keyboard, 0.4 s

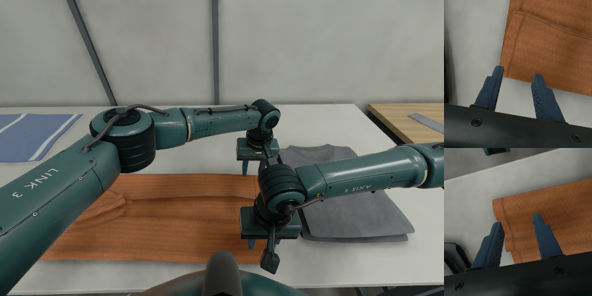R 91 462 185, 0 100 -1, -100 0 0, 38. L 95 459 399, -2 100 2, -100 -2 1, 38. Base. Head 0 42. Camera 1337, 0 67 74, 100 0 0

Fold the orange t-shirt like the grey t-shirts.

R> a1 f30 L> a2 f29
